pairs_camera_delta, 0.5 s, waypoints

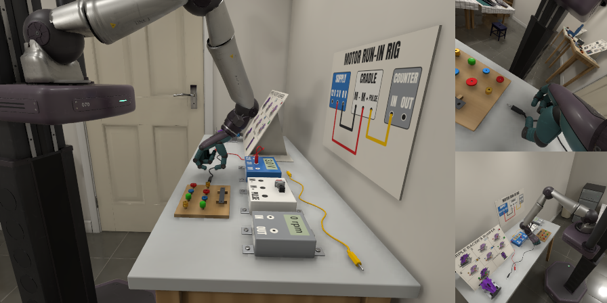R -56 64 812, -2 99 16, -100 -2 3, 12, tips 17 27 106, 18 66 108, 6 43 74, -10 40 66, -21 39 60. Base. Camera 315, 1 -96 -28

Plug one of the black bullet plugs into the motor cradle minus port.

position x=-1 y=+36 z=-12 grip=+1 thumb thumb_x=+0 thumb_y=+0 thumb_z=+0 index index_x=-1 index_y=+1 index_z=+0 middle middle_x=+0 middle_y=+0 middle_z=-1 ring ring_x=+0 ring_y=+0 ring_z=+0 little little_x=+0 little_y=+0 little_z=+0
